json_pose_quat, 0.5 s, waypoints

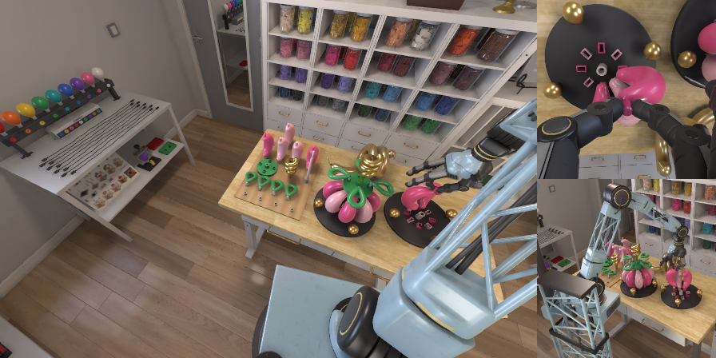R 581 -299 226, 1 8 -100, 19 98 8, 6, tips 0 -15 175, 30 97 176, 0 14 177, -30 95 176. Base. Camera 13 219 849, 59 14 -79, 22 -97 0
{"arm": {"position": [0.581, -0.299, 0.226], "rotation": [0.002, 0.098, 0.994, 0.041], "gripper": 0.006, "thumb": [0.000, -0.015, 0.175], "index": [0.030, 0.097, 0.176], "middle": [0.000, 0.014, 0.177], "ring": [-0.030, 0.095, 0.176]}, "base": [0.000, 0.000, 0.000]}

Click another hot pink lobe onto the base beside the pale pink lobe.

{"arm": {"position": [0.580, -0.302, 0.224], "rotation": [0.003, 0.097, 0.995, 0.039], "gripper": 0.000, "thumb": [0.000, 0.003, 0.167], "index": [0.030, 0.098, 0.176], "middle": [0.000, -0.013, 0.163]}}
